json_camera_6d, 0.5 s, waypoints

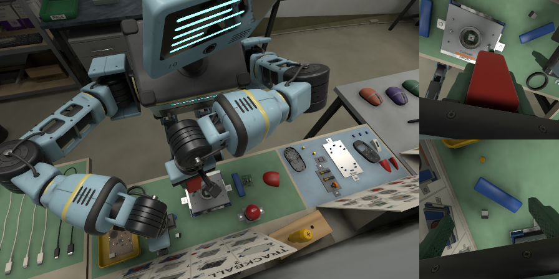R -137 275 596, -2 53 85, -28 -82 50, 107. L -49 114 554, -5 51 86, -91 33 -25, 42. Base. Camera 727, 3 -52 -85
{"right": {"position": [-0.137, 0.275, 0.596], "rotation": [-0.960, 0.229, -0.163, -0.280, -0.819, 0.500], "gripper": 0.107}, "left": {"position": [-0.049, 0.114, 0.554], "rotation": [0.414, 0.790, -0.452, -0.909, 0.334, -0.249], "gripper": 0.042}, "base": [0.000, 0.000, 0.000]}

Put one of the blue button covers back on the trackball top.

{"right": {"position": [-0.137, 0.275, 0.596], "rotation": [-0.960, 0.229, -0.163, -0.280, -0.819, 0.500], "gripper": 0.107}, "left": {"position": [-0.048, 0.098, 0.527], "rotation": [0.294, 0.826, -0.481, -0.955, 0.231, -0.187], "gripper": 0.029}, "base": [0.000, 0.000, 0.000]}
